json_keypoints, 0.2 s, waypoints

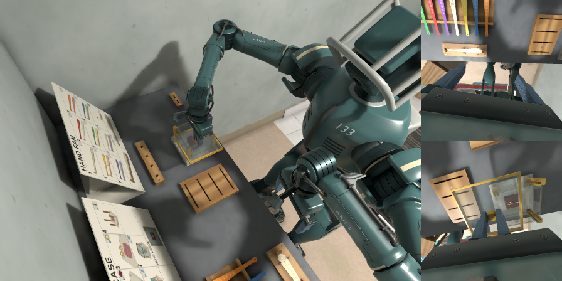R 438 -205 930, 1 1 -100, 19 -98 -1, 19. L 307 172 1070, 0 0 -100, 0 -100 0, 110. Base. Camera 622 386 1768, -22 -55 -81, -95 32 4
{"right": {"points": [436.2, -205.9, 1050.5, 434.1, -186.0, 930.6, 441.3, -224.0, 930.4]}, "left": {"points": [307.5, 172.6, 1190.3, 307.5, 107.4, 1070.4, 307.3, 237.4, 1070.2]}, "base": [0.0, 0.0, 0.000]}

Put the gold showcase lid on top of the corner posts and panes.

{"right": {"points": [431.5, -249.5, 1048.5, 429.5, -234.9, 928.4, 435.6, -265.2, 928.6]}, "left": {"points": [307.4, 172.5, 1190.4, 307.4, 107.4, 1070.4, 307.3, 237.4, 1070.4]}}
